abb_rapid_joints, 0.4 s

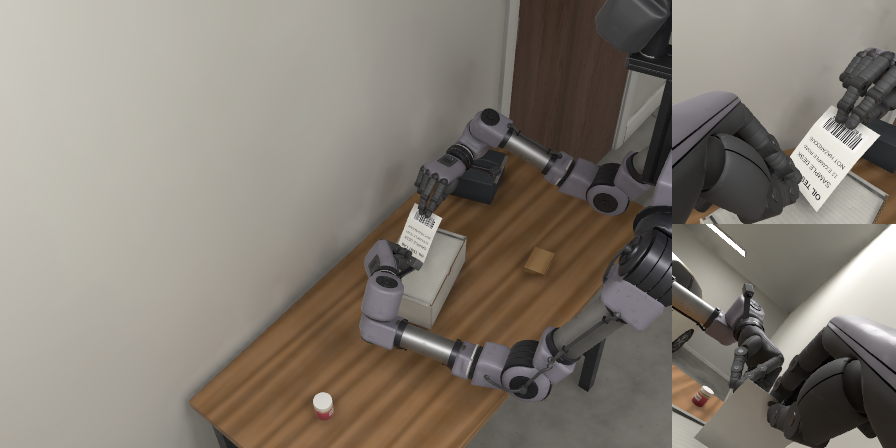R joints 24 -3 87 81 -82 -72, 551 8 200, 16 76 -64, 6 64 77, 0, tips 15 39 123, 21 50 125, 5 50 125, -12 43 56, -28 40 51. L joints 23 15 72 -106 76 157, 546 125 175, -23 -69 -68, -89 43 -14, 0, tips 14 -40 123, 21 -50 125, 5 -49 124, -12 -42 61, -27 -39 55. Torso joints 522. Base. Camera -19 1218 1702, 37 -55 -75, -87 -48 -8
T_ROB_R: MoveAbsJ [23.8,-3.1,86.8,81.2,-81.9,-71.9], vmax, fine, tool0;
T_ROB_R: g_MoveTo 0.0;
T_ROB_R: Set_thumb [15.1,39.4,123.1];
T_ROB_R: Set_index [20.7,50.4,125.3];
T_ROB_R: Set_middle [5.0,49.8,125.3];
T_ROB_R: Set_ring [-11.8,42.8,55.8];
T_ROB_R: Set_little [-27.7,40.0,50.6];
T_ROB_L: MoveAbsJ [22.8,15.1,71.9,-106.2,76.0,157.5], vmax, fine, tool0;
T_ROB_L: g_MoveTo 0.0;
T_ROB_L: Set_thumb [13.8,-40.2,123.0];
T_ROB_L: Set_index [20.6,-49.7,125.3];
T_ROB_L: Set_middle [5.0,-49.0,124.2];
T_ROB_L: Set_ring [-11.5,-41.5,60.7];
T_ROB_L: Set_little [-27.4,-38.8,54.8];
Set_torso [522.1];
Set_base [0.0,0.0,0.0];

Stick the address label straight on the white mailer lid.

T_ROB_R: MoveAbsJ [32.8,-5.0,65.6,89.8,-90.0,-81.5], vmax, fine, tool0;
T_ROB_R: Set_thumb [16.1,49.8,119.7];
T_ROB_R: Set_index [19.7,42.9,122.3];
T_ROB_R: Set_middle [5.0,44.9,123.0];
T_ROB_R: Set_ring [-11.6,42.4,56.2];
T_ROB_R: Set_little [-27.4,39.6,50.8];
T_ROB_L: MoveAbsJ [22.1,16.1,72.4,-106.0,75.0,157.4], vmax, fine, tool0;
T_ROB_L: Set_thumb [13.9,-43.0,122.8];
T_ROB_L: Set_index [20.6,-52.0,125.4];
T_ROB_L: Set_middle [5.0,-48.7,124.1];
T_ROB_L: Set_ring [-11.6,-41.5,60.8];
T_ROB_L: Set_little [-27.6,-38.7,54.3];
Set_base [0.0,0.2,0.0];
